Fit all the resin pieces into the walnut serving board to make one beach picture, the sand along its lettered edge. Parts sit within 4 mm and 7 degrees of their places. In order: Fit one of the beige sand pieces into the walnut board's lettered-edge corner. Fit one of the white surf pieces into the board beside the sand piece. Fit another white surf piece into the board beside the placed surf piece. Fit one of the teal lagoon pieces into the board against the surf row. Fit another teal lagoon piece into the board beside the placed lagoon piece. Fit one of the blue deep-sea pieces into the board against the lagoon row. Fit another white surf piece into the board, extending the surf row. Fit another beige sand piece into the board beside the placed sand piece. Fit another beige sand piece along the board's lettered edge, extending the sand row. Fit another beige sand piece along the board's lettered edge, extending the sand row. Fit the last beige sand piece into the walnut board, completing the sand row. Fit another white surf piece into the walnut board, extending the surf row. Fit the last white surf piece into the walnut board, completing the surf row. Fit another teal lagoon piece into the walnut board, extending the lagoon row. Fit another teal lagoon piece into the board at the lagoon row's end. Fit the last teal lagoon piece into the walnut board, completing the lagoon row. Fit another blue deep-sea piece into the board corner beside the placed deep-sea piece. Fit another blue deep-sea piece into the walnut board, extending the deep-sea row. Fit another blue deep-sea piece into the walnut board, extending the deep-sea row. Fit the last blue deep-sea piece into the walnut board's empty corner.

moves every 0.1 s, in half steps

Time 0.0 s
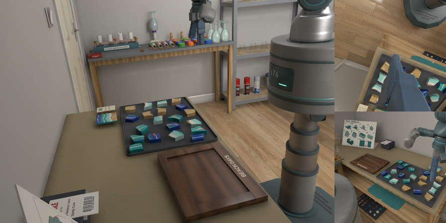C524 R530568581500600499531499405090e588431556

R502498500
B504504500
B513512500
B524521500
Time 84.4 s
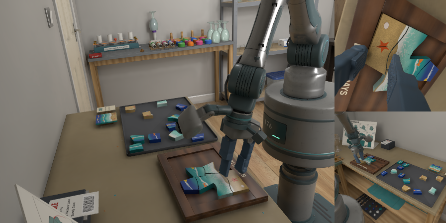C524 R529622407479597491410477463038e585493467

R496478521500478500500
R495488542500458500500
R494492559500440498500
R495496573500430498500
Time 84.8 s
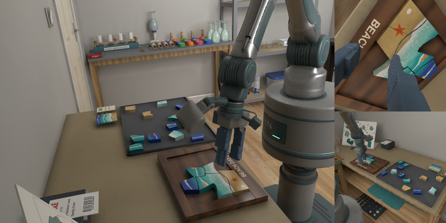C524 R527620416484597484428478435048e585489474

R498498576502426500500
R503498581502426500500
R504498587502426498500
R504498593502424498500
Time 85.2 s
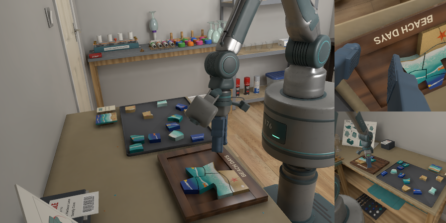C524 R527620434494598479471478407048e582485484

R505498599502422500500
R506498605500420500500
R508498611502420498500
R505500618502422498500
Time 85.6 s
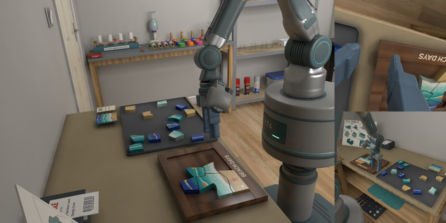C524 R528620456506598479527478406048e579483495

R504500622502422500500
R501498627502422500500
R497498629504422499500
R492498635504420499500
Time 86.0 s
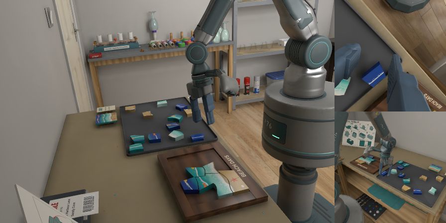C524 R528620482516598485573478435048e576482506

R489498637504420499500
R483498639504422501500
R479498640504422501500
R474502637504424501500
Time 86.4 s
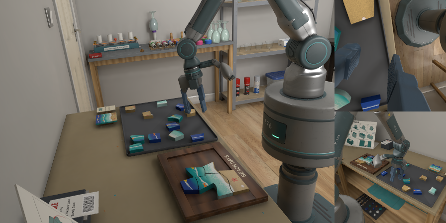C524 R524620511520598495597479485048e572483516

R473506629504428499500
R475512602504444499500
R482516567504462501500
R491512533504480501500
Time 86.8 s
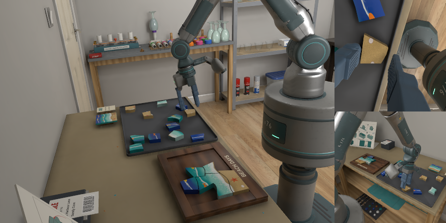C524 R519623530521598502596479519048e568486524

R496504511
R500498500504498501500
R500498500
hold
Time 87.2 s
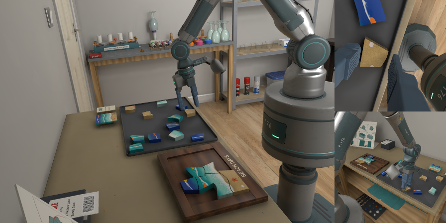C524 R519624530520598504596479521048e567487524

hold
hold
R503498497
R503498495
hold
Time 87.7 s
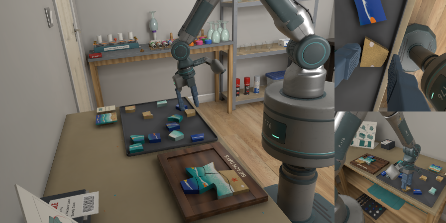C524 R519624530520598505596479521048e567487524

hold
hold
R502510498498500500500
R501522496
R502522498
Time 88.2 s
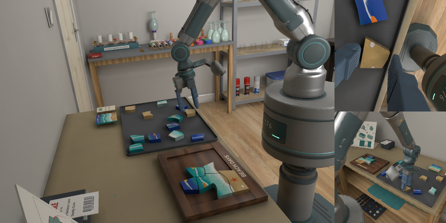C524 R519626530520598504596479521048e565488524

R502514498
R504506499
R504502499500500500491
hold
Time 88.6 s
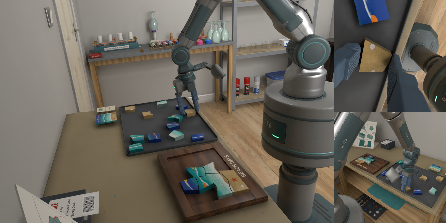C524 R519629530520598504596479521048e564489524

hold
hold
hold
hold
